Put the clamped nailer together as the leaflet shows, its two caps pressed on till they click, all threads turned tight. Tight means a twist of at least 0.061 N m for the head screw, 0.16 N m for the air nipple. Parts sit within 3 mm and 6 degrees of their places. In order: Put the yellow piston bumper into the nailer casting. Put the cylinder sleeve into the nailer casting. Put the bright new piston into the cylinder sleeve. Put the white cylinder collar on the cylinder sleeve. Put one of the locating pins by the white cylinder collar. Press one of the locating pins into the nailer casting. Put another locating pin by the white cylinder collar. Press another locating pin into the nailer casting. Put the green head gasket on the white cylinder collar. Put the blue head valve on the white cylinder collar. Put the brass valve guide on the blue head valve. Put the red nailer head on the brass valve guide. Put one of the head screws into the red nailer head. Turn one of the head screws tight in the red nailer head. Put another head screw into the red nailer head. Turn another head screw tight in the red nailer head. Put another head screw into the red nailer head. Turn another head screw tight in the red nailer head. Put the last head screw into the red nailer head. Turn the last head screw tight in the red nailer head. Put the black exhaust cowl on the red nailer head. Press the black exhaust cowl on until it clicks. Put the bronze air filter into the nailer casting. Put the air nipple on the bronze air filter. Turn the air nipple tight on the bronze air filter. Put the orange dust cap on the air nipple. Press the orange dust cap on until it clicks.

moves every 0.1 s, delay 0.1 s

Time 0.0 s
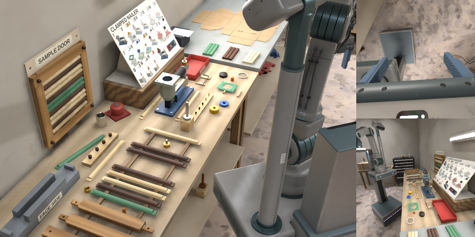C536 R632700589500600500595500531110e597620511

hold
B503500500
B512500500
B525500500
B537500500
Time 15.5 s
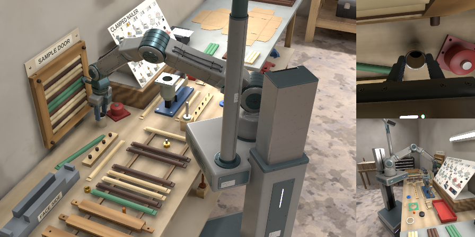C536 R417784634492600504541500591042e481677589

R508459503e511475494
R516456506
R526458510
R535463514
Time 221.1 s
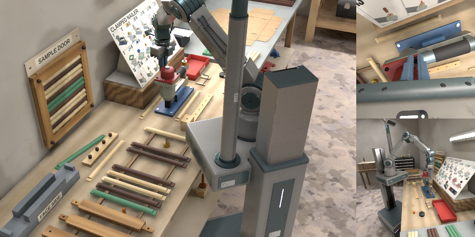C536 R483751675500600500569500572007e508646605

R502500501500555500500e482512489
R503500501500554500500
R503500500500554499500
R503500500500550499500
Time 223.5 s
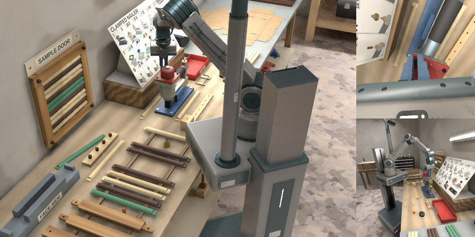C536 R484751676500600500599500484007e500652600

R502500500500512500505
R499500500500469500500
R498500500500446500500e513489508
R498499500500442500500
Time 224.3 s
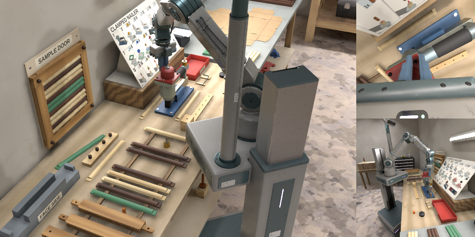C536 R483751675500600500571500571012e507647604

R500500499500489500500
R501500501500531500500
R502500501500553500500e484510490
R503500501500558500500
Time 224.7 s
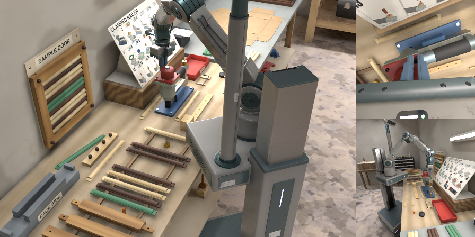C536 R483751675500600500571500570007e508646605

R503500501500558500500
R503500500500558500500e483512489
R503500500500557500500
R503500500500549500510
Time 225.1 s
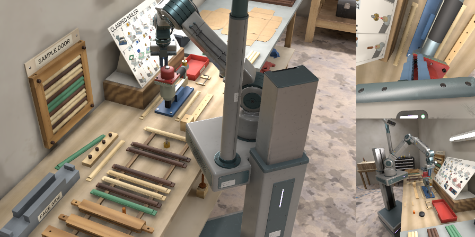C536 R484751676500600500600500494007e501650601

R502500500500511500505
R500500500500470499500e507495504
R498500500500447500500
R497500500500442500500e514489509
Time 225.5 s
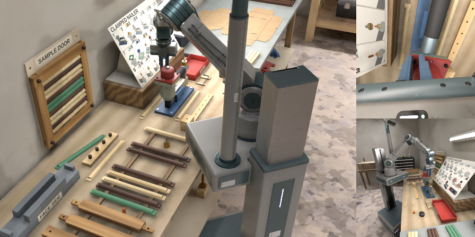C536 R484751676500600500600500495012e500652600

R498499500500442500500
R498499499500443500500
R498500498500443500500e516490509
R499500498500450500488
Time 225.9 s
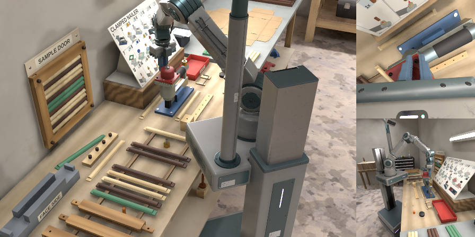C536 R483751676500600500571500571012e507647604

R500500499500489500500
R501500501500531500500e491505494
R502500501500553500500
R502500501500557500500e483511489
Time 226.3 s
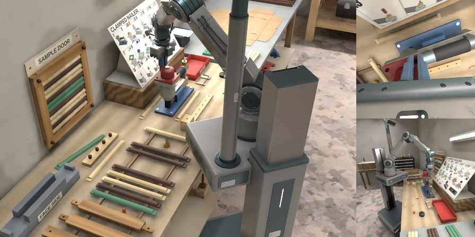C536 R483751675500600500571500570007e508646605

R503500501500558500500
R503500501500558500500
R503500500500557500500e483513489
R503500500500549500510
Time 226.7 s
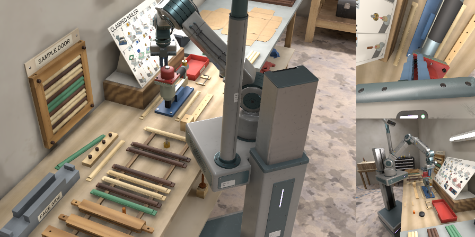C536 R484751676500600500600500494007e502650601

R502499500500511500506
R500500501500470500500
R499499499500447500500e513489508
R497500500500442500500
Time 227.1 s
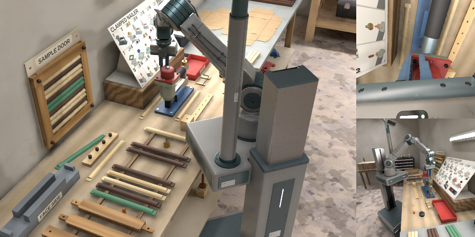C536 R484751676500600500600500495013e500652600

R497500499500442500500
R499499499501443500500e516490509
R499499499501443500500
R498500498500450500487
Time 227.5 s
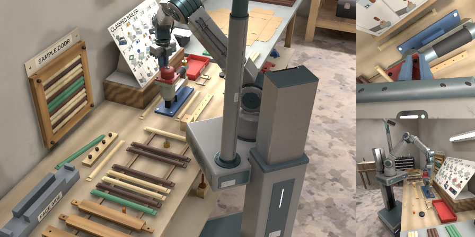C536 R484751675500600500571500570013e506647604

R500500500500487500500
R502500501500528500500e490505494
R502500501500550500500
R502500501500555500500
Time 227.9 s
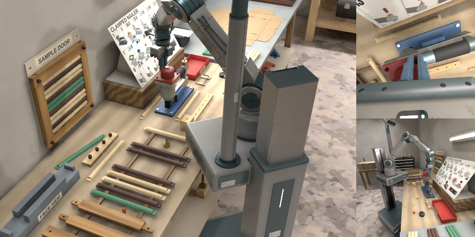C536 R483751675500600500569500572007e508646605

R503500501500555500500e484512490
R503500500500554500500
R503500500500554500500
R503500500500551500500e485512491
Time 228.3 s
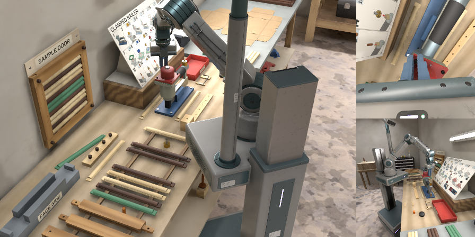C536 R484751676500600500600500502007e502650601

R502500500500533500500
hold
hold
R501500500
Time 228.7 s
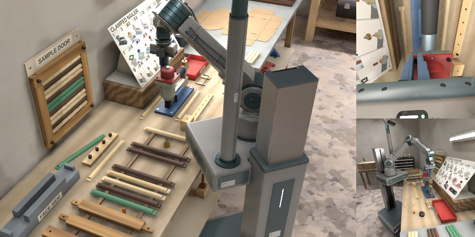C536 R484751676500600500593500464007e498653598

R501500500500496500510
R500500500500478500506
R500500499500458500500
R499499500500448500500e513490509
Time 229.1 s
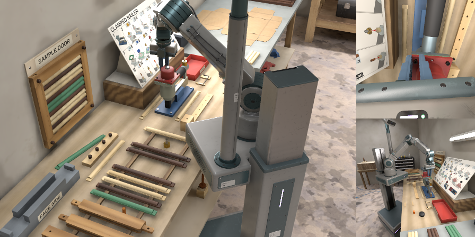C536 R484751676500600500599500484013e499652599

R498500500500446500500
R497500499500446500500
R498499499500446500500
R499499499500446500500e513492508
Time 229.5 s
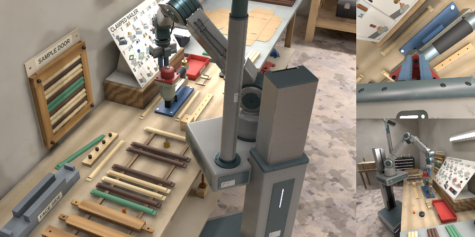C536 R483751675500600500582500558013e505648603

R499500499500454500487
R500500499500491500500
R501500501500532500500
R502500501500553500500
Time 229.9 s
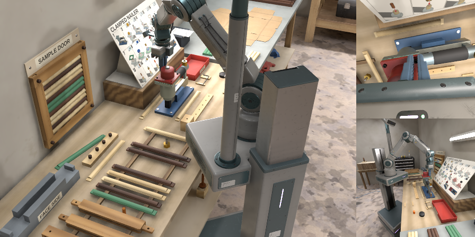C536 R483751675500600500556500583007e509645606

R502500501500558500500e482511489
R503500501500558500500
R503500501500557499500
R503500500500557499500e483514489
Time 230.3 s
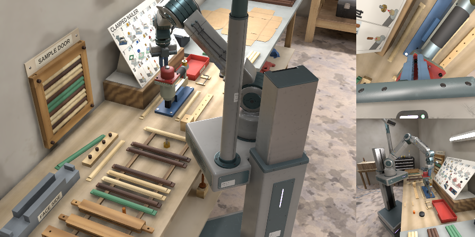C536 R484751676500600500599500515007e503649602

R503500500500550500510
R502500500500511500505
R500500500500469499500e506494505
R500500499500447500500
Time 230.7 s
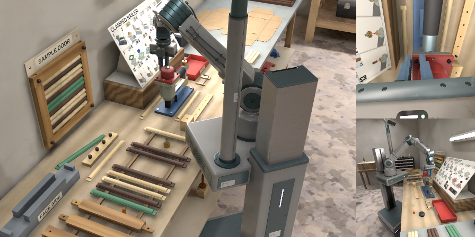C536 R484751676500600500597500476012e499653599

R497500500500443500500e515489509
R498499500500442500500
R498499499500442500500
R498499498500443500500e514490509
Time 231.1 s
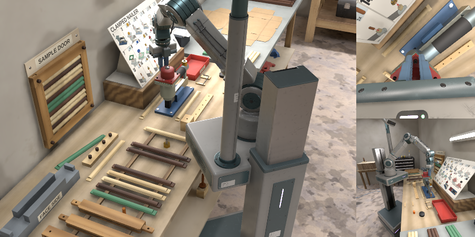C536 R484751675500600500584500555012e505648603

R499500499500451500488
R500500500500489500500
R501500501500530500500
R502500501500553500500e484510489
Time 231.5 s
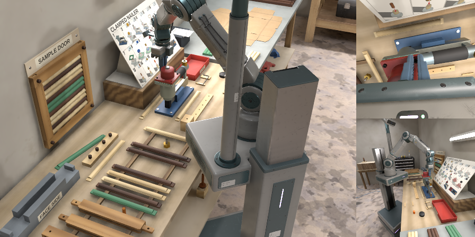C536 R483751675500600500556500583007e509645606

R502500501500558500500
R503500501500558500500
R503500501500558500500e483513489
R503500500500557500500
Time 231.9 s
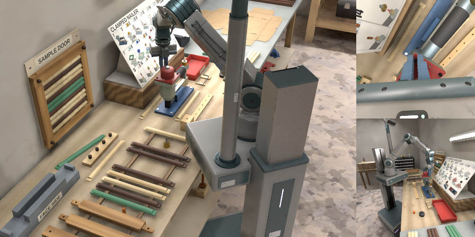C536 R484751676500600500599500515007e503649602

R503500500500550499510
R502500500500511499506
R499500500500469500500e507494504
R498499500500447500500
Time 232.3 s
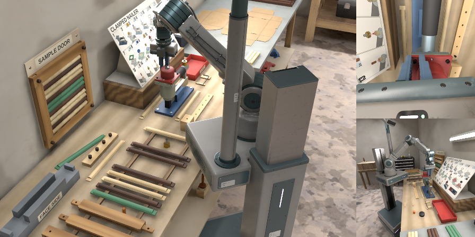C536 R484751676500600500597500476013e499653599

R498500500500443500500
R498500499500442500500
R498500499500442500500e515489509
R498500499500443500500
